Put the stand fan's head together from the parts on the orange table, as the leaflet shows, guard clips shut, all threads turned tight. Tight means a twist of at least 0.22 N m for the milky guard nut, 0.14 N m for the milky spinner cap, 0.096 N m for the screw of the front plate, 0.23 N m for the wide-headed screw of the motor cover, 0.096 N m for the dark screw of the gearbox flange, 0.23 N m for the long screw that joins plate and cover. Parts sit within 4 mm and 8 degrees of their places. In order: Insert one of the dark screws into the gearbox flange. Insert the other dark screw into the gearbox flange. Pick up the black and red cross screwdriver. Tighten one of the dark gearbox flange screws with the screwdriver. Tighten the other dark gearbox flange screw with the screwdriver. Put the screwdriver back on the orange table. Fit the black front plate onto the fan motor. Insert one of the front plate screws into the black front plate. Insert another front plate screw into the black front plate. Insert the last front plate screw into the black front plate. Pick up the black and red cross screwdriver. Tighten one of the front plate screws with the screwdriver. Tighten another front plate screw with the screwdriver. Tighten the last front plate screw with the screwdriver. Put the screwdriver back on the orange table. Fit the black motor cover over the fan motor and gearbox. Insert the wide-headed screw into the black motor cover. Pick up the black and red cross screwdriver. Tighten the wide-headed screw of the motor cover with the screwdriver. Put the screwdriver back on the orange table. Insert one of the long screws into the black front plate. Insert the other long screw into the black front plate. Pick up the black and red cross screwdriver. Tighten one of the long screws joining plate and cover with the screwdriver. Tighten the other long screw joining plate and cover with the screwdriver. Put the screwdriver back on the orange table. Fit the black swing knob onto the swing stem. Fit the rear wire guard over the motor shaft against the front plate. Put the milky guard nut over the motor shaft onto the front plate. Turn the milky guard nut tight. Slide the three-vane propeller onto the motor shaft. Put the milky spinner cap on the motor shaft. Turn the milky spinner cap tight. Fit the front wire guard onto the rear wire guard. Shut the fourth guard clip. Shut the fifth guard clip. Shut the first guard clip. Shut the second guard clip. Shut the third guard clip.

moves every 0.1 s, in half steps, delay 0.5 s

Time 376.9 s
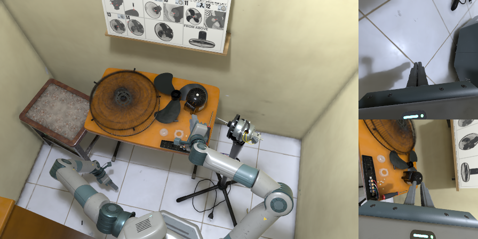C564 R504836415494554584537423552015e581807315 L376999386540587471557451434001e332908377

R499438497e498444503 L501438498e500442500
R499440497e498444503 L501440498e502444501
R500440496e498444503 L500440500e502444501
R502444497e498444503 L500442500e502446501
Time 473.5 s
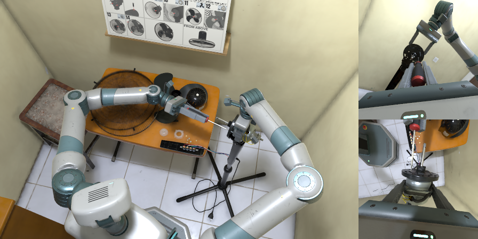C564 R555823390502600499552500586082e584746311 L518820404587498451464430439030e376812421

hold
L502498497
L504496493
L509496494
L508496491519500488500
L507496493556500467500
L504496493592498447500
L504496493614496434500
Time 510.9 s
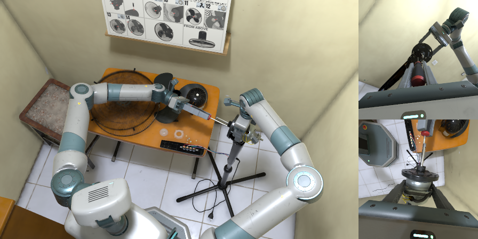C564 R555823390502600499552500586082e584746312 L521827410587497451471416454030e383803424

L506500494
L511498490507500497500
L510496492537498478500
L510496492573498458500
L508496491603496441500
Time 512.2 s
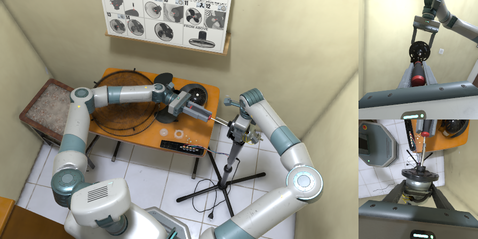C564 R555823390502600499552500586082e584746311 L522827410587497450451480415030e382813422

L506500494625494427500
L506500494627494428500
L509500494627494428500
L508500495627494428500
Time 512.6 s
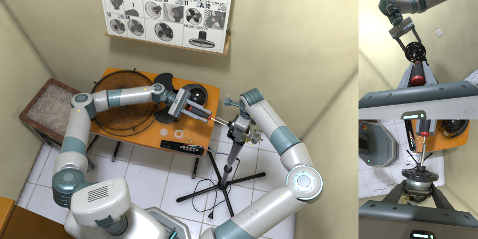C564 R555823390502600499552500586082e584746311 L522827410587498450459555427030e382821419

L508500495625494427500
L508500495625494427500
L508500495624494429500
L508498495627494428500
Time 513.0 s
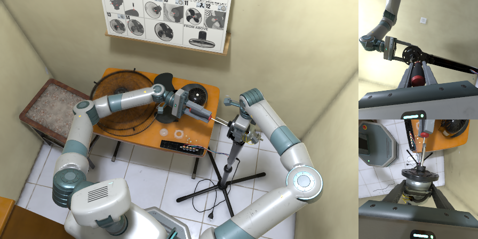C564 R555823390502600499552500585082e584746311 L522828409586497450492598481030e383830415

L508498495627494428500
L508498495627494428500e530542471
L508498495624494429500e531540470
L508498495624494429500e532538471
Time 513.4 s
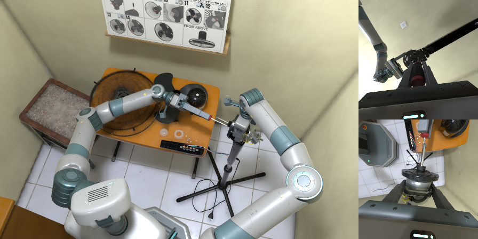C564 R555823390502600499552500585082e584746311 L522828410586497450529584546030e386839410

L508498495625494427500
L508498495627496428500
L508498495621496431500
L506498494588496449500
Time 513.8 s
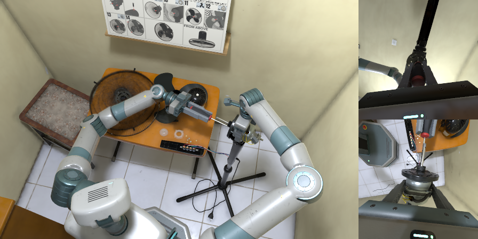C564 R555823390502600499552500586082e584746311 L522828410587498450549521584030e389845406

hold
hold
L506498494509498496500
hold
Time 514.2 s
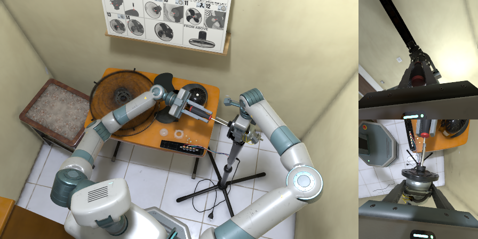C564 R555823390502600499552500586082e584746311 L522828410587498450541446574030e394851401

hold
L498498499
L492498502495500504500
L491500504463500522500
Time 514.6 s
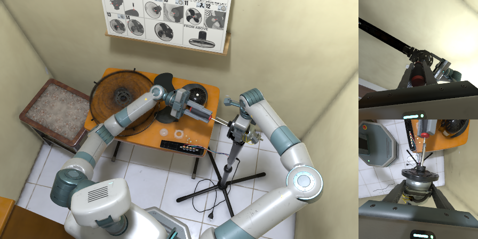C564 R555823390502600499552500586082e584746311 L523828410587497450529421555030e395853399

L492500502427502542500
L494500501397504559500
L497498498384504565500
L498498499378504567500
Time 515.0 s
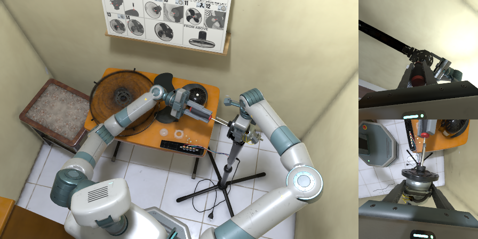C564 R555823390502600499552500586082e584746312 L522828410587497450529421554030e395853399

L498498496377504569500
L497498498377504569500
L497498498376504571500e477454533
L497498498376504571500
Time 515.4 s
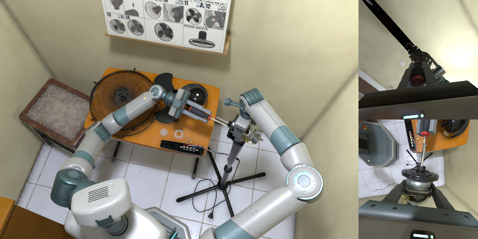C564 R555823390502600499552500586082e584746312 L522828410587498450545463581030e391849402

L497498498376504571500
L499498497376504571500
L498498499376504571500
L499496497377504569500
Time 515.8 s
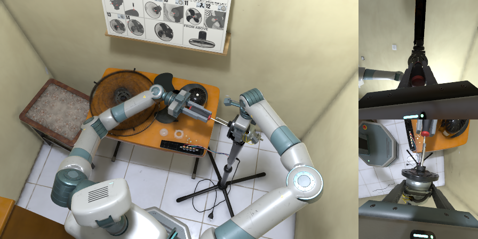C564 R555823390502600499552500586082e584746312 L521828410587497450547538580030e387844407

L498496499378504570500
L498496499377504572500
L498496499377504572500
L498496499376504571500
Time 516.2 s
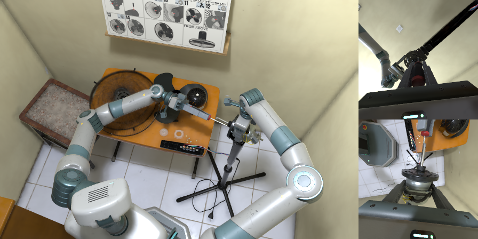C564 R555823390502600499552500586082e584746312 L521828410587497450522592532030e384836411

L499496497376504571500
L498496499376504571500
L498496499377504569500e503438525
L498498499377504569500
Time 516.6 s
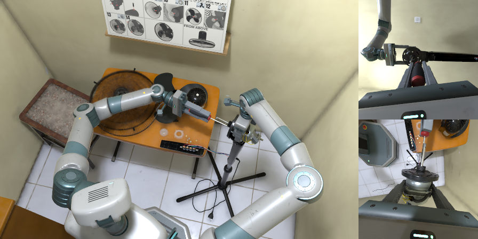C564 R555823390502600499552500586082e584746312 L521828410587497450484593467030e382828416

L500498500378504570500
L500498500377504572500
L499498502377504572500
L500498500376504571500
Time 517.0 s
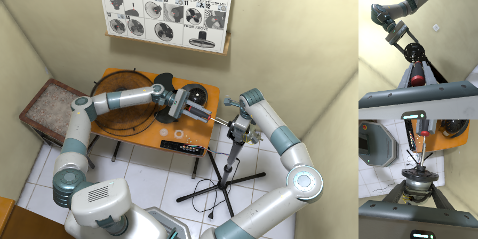C564 R555823390502600499552500586082e584746312 L521827410587497450456540420030e381820419

L500498500383504566500
L500498500414502548500
L498498499450502528500
hold
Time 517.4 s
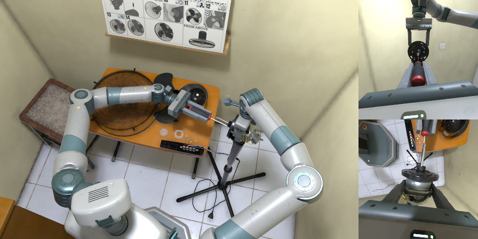C564 R555823390502600499552500586082e584746312 L521827410587497450453465419030e382810423

hold
hold
hold
L501498498
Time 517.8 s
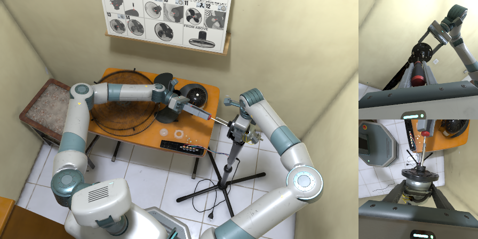C564 R555823390502600499552500586082e584746312 L521828410587497451470418451030e384804424

L502496497
L507496493
L511496490507500497500
L510498492537498478500
L506498494573496458500
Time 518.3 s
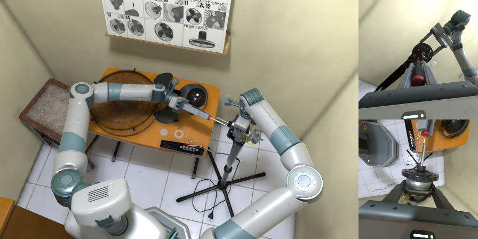C564 R555823390502600499552500586082e584746312 L521827410587497450471416454030e384803425

L504498493603496441500
L504498493617496434500
L504498493623494431500
L504498493624494429500
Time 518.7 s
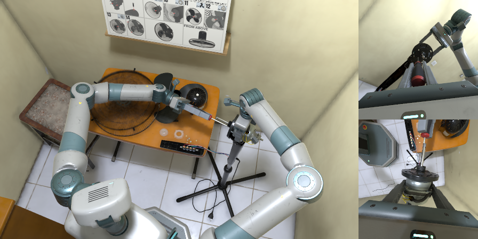C564 R555823390502600499552500586082e584746312 L522827410587497450469419450030e384804425

L504498493624494429500
L506498494626496430500
L506500494627496428500
L506500494627496428500
